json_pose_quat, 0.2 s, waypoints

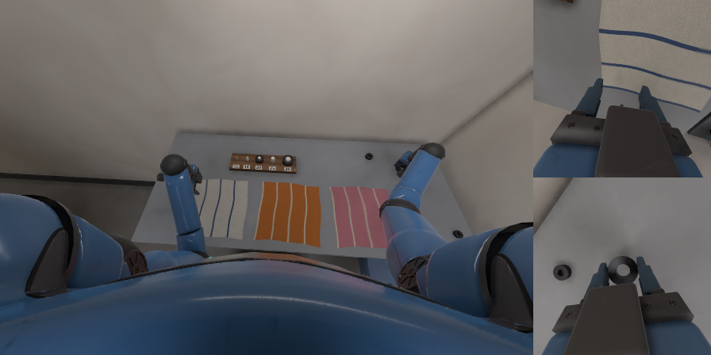R 605 -632 863, 33 -26 -91, -61 -79 0, 51. L 440 328 893, 20 6 -98, -98 1 -20, 66. Base. Camera 98 2 1586, 49 3 -87, 6 -100 0
{"right": {"position": [0.605, -0.632, 0.863], "rotation": [0.072, 0.923, -0.317, 0.205], "gripper": 0.051}, "left": {"position": [0.440, 0.328, 0.893], "rotation": [0.093, -0.702, 0.704, -0.049], "gripper": 0.066}, "base": [0.000, 0.000, 0.000]}

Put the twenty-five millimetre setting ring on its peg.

{"right": {"position": [0.610, -0.532, 0.879], "rotation": [0.053, 0.947, -0.235, 0.211], "gripper": 0.041}, "left": {"position": [0.438, 0.329, 0.893], "rotation": [0.092, -0.702, 0.704, -0.050]}}
